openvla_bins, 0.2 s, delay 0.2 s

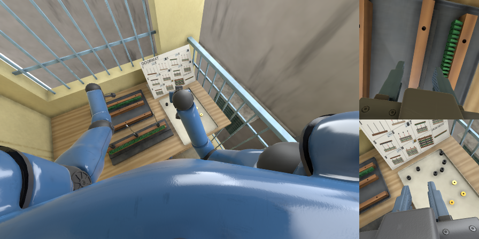R -9 -139 644, -9 -31 95, 99 -12 6, 32. L -541 -60 885, -18 52 84, -45 -80 40, 52. Base. Camera 848, 0 -44 -90

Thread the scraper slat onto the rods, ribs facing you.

128 128 128 128 128 128 86 129 129 135 128 128 128 140 128 128 128
